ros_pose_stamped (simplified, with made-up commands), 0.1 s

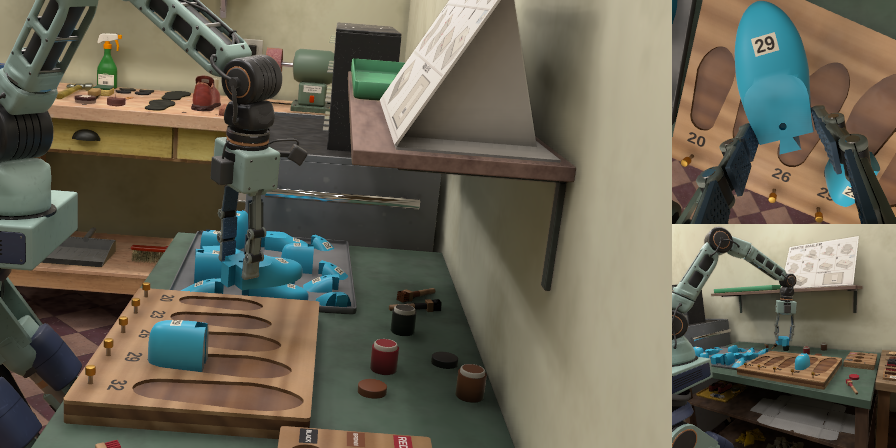R 468 -240 159, -3 11 -99, 60 -79 -10, 58. Base. Camera 593 -1533 573, 2 97 -26, 100 0 8
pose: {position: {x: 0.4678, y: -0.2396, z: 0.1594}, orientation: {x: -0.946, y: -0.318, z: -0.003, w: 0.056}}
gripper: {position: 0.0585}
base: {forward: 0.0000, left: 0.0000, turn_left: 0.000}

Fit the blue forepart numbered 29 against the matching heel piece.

pose: {position: {x: 0.4589, y: -0.2958, z: 0.1564}, orientation: {x: -0.981, y: -0.183, z: -0.005, w: 0.063}}
gripper: {position: 0.0488}
base: {forward: -0.0002, left: 0.0000, turn_left: 0.000}
